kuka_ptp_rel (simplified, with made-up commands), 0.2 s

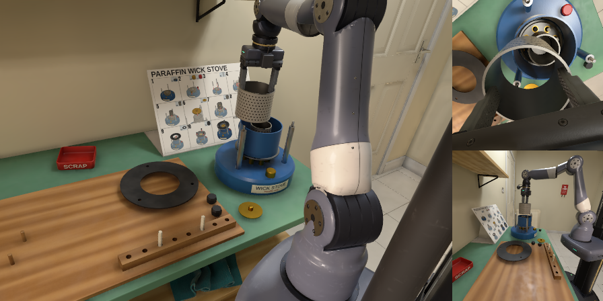R joints 35 29 66 0 85 0, 458 -276 306, 1 0 -100, -56 -83 0, 81. Torso joints 497. Base. Camera -44 524 650, 51 -69 -51, -77 -64 10

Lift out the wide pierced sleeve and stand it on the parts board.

PTP_REL {A1 -5.50, A2 -1.17, A3 0.87, A4 -0.06, A5 0.25, A6 1.37}
GRIP(83.6)
